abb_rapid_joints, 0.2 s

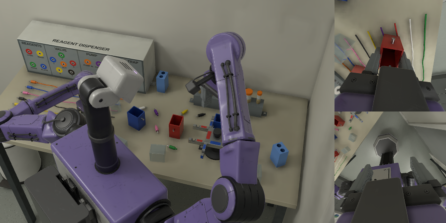R joints 165 30 66 87 31 -148 115, 333 -131 560, 0 0 -100, 0 -100 0, 94. L joints 114 132 60 131 -74 -112 -41, 250 491 70, 0 1 -100, -99 -16 0, 45. Torso joints 750. Base. Camera -264 -684 1414, 42 55 -72, 78 -63 -2
T_ROB_R: MoveAbsJ [164.6,30.4,66.1,86.8,31.4,-147.6,115.2], vmax, fine, tool0;
T_ROB_R: g_MoveTo 94.0;
T_ROB_L: MoveAbsJ [113.7,132.2,59.7,130.9,-73.6,-111.7,-41.4], vmax, fine, tool0;
T_ROB_L: g_MoveTo 45.4;
Set_torso [749.7];
Set_base [0.0,0.0,0.0];

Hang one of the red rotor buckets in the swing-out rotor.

T_ROB_L: MoveAbsJ [113.3,132.0,61.2,131.3,-72.1,-112.8,-40.8], vmax, fine, tool0;
T_ROB_L: g_MoveTo 38.4;
